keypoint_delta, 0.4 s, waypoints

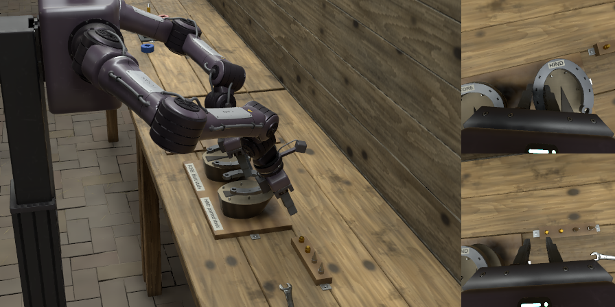R 161 916 1520, 41 91 11, 24 0 -97, 32. L 62 924 1720, 37 93 -2, -6 0 -100, 23. Camera 1029, 1 45 89, 100 -2 0

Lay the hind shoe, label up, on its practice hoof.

R500500500500500500500500500 L498515494504499520501499476
